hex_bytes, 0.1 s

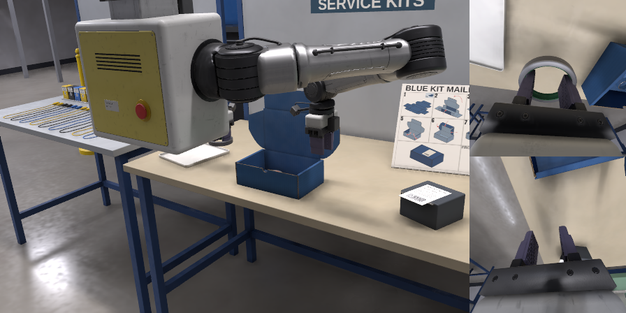R 219 437 1264, 0 100 0, 64 0 77, 39. L -86 501 1620, 0 100 0, 78 0 -63, 43. Base. Camera 1416, -2 33 94, 100 7 0

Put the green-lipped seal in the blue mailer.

80080080080080080094B80F95680D800800800734800800800
